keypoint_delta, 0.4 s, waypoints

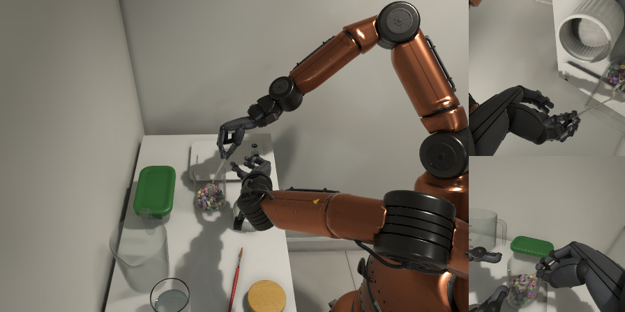R -22 706 773, -26 80 -55, -95 -11 28, 0, tips 13 37 104, 21 44 105, 5 37 103, -8 37 46. L 16 683 715, -61 17 78, -78 -29 -55, 30, tips 12 -18 104, 20 -60 105, 5 -61 106, -8 -34 55. Camera 851, 0 68 74, 100 0 0

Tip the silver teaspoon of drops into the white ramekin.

R499501500t500499500i500501500m500501500r500500500 L500500500496499497503501502t499501500i500500500m500500500r500500500
